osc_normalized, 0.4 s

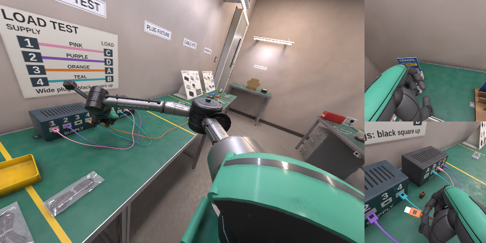R 673 -343 73, 38 16 -91, 39 -92 0, 0, tips 18 39 107, 19 51 108, 6 45 63, -10 43 56, -22 42 51. L 547 329 322, 26 -33 -91, -78 -63 0, 4, tips 17 -33 107, 18 -61 107, 6 -43 74, -10 -40 66, -22 -39 59. Base. Head -59 21. Camera 159 -80 421, 38 -81 -46, -83 -51 21

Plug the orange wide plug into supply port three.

[0.209, 0.077, -0.153, -0.012, 0.005, -0.112, 0.99, 0.006, 0.006, -0.012, 0.000, -0.003, -0.006, 0.000, 0.006, -0.002, 0.000, 0.000, 0.000, 0.000, 0.000, 0.000, 0.000, 0.000, 0.000, 0.000, 0.000, 0.000, 0.91, 0.000, 0.000, 0.000, 0.000, 0.000, 0.000, 0.000, 0.000, 0.000, 0.000, 0.000, 0.000, 0.000, 0.000, 0.000, 0.000, 0.000, 0.000, 0.000, 0.000]
